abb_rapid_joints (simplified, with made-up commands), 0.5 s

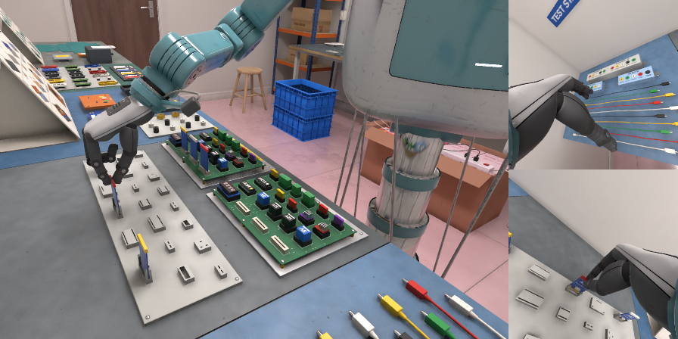R joints 2 42 -6 97 6 -64 58, 449 -483 74, 9 -7 -99, 76 -64 12, 0, tips 15 40 124, 17 54 126, 7 43 69. L joints 71 32 -64 114 42 -98 67, 491 113 307, 0 0 -100, -100 0 0, 96, tips 15 12 123, 21 -106 124, 4 -106 125. Torso joints 427. Base. Camera 801 -82 356, -82 -33 -47, -40 91 5
T_ROB_R: MoveAbsJ [2.2,42.1,-6.3,97.1,5.9,-63.5,58.4], v10, fine, tool0;
T_ROB_R: g_MoveTo 0.0;
T_ROB_R: Set_thumb [15.0,40.2,123.9];
T_ROB_R: Set_index [16.7,54.0,125.5];
T_ROB_R: Set_middle [6.6,43.4,69.0];
T_ROB_L: MoveAbsJ [71.1,31.6,-63.8,113.6,42.0,-97.6,66.7], v10, fine, tool0;
T_ROB_L: g_MoveTo 96.0;
T_ROB_L: Set_thumb [15.2,12.0,123.1];
T_ROB_L: Set_index [21.2,-105.7,124.2];
T_ROB_L: Set_middle [4.1,-106.2,125.3];
Set_torso [427.0];
Set_base [0.0,0.0,0.0];

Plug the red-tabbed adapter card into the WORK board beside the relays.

T_ROB_R: MoveAbsJ [2.2,43.5,-5.0,100.4,7.9,-66.8,57.6], v50, fine, tool0;
T_ROB_R: Set_thumb [16.5,50.8,120.3];
T_ROB_R: Set_index [18.3,43.7,121.5];
T_ROB_R: Set_middle [6.6,43.5,64.4];
Set_base [0.1,0.0,0.0];
